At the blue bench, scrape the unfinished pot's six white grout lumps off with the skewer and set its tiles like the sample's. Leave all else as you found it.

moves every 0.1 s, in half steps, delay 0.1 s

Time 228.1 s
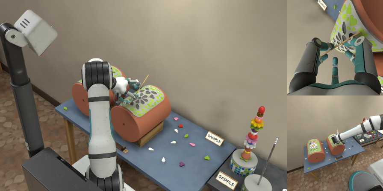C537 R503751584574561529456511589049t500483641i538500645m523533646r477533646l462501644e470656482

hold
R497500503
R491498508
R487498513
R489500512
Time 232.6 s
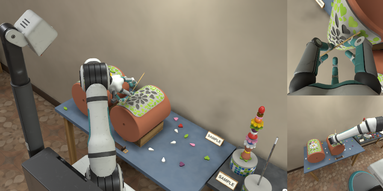C537 R497752590574561529456511589049t500483641i538501645m523533646r477533646l462501644e467660486

R497502515
R494504518
R493504516
R500500503
R507496489
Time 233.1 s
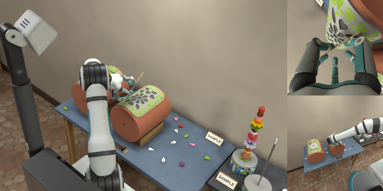C537 R496753594574561529456511589049t500483641i538500645m523533646r477533646l462502644e467663489

R513494481
R511494483
R505498493
R497500505
R490504513
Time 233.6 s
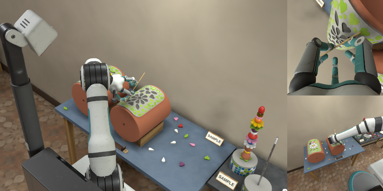C537 R497752592574561529456511589049t500483641i538501645m523533646r477533646l462502644e467661487

R490504513
R498500501
R507496489
R511494483
R511494483
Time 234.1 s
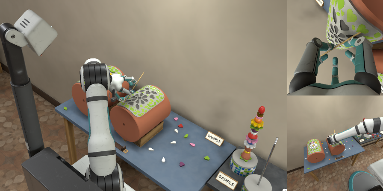C537 R497752593574561529456511589049t500483641i538501644m523533646r477533646l462501644e467662488

R505496493
R497500505
R490504513
R490504513
R498500501
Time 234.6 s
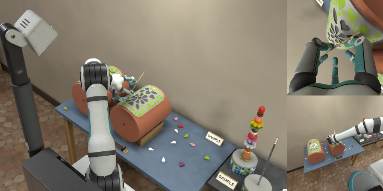C537 R497752593574561529456511589049t500483641i538501645m523533646r477533646l462502644e467662488

R508496488
R513492481
R511494483
R503498495
R495500507
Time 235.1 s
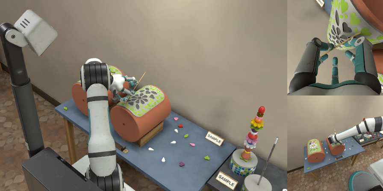C537 R498752591574561529456511589049t500483641i538501644m523533646r477533646l462501644e468661487

R490504513
R490502513
R493496511
R497486505
R501480504
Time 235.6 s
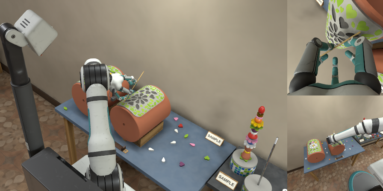C537 R496752595574561529456511589049t500483641i538501645m523533646r477533646l462502644e467663489

R505478506
R505484506
R504490505
R503494500
hold
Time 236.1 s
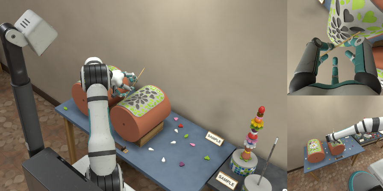C537 R497749597574560529456511589049t500483641i538501645m523533646r477533646l462502644e467663489

hold
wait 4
R506494501
R515490506
R537490516
R556492526
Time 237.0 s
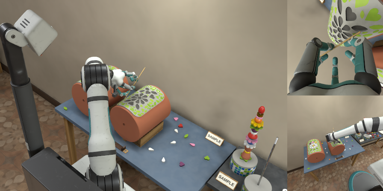C537 R499748598574560529456511589049t500483641i538501645m523533646r477533646l462502644e468663490

R575494536
R586496543
R591496544
R590498545
R590500545
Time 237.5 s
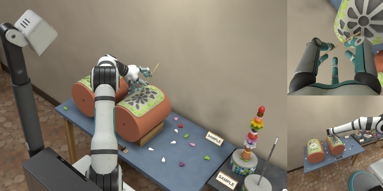C537 R518747608574561529456511589049t500483641i538501645m523533646r477533646l462502644e476669496

R588502543
R582504539
R568504532
R542504519
R521504509
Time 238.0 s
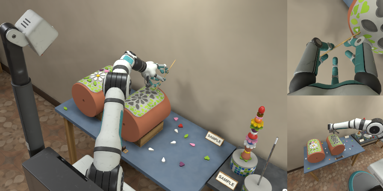C537 R541748620574561529456511589049t500483641i538501645m523533646r477533646l462502644e486682504

R507502502
hold
hold
hold
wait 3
R494502499
